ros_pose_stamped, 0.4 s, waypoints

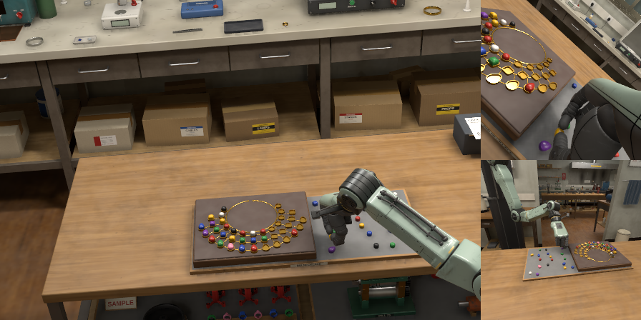R 595 230 40, 0 0 -100, 98 -18 0, 0, tips 23 43 128, 25 69 130, 8 52 79, -13 50 71. Camera -637 890 1216, 78 -28 -56, -38 -92 -7
pose: {position: {x: 0.5951, y: 0.2300, z: 0.0401}, orientation: {x: -0.768, y: -0.640, z: 0.001, w: 0.002}}
gripper: {position: 0.0000}
thumb: {thumb_x: 0.0226, thumb_y: 0.0430, thumb_z: 0.1284}
index: {index_x: 0.0253, index_y: 0.0692, index_z: 0.1301}
middle: {middle_x: 0.0082, middle_y: 0.0524, middle_z: 0.0792}
ring: {ring_x: -0.0135, ring_y: 0.0496, ring_z: 0.0710}

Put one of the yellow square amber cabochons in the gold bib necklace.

pose: {position: {x: 0.6383, y: 0.3060, z: 0.0572}, orientation: {x: -0.814, y: -0.580, z: -0.002, w: 0.001}}
gripper: {position: 0.0002}
thumb: {thumb_x: 0.0236, thumb_y: 0.0514, thumb_z: 0.1243}
index: {index_x: 0.0266, index_y: 0.0614, index_z: 0.1260}
middle: {middle_x: 0.0082, middle_y: 0.0534, middle_z: 0.0762}
ring: {ring_x: -0.0135, ring_y: 0.0506, ring_z: 0.0680}
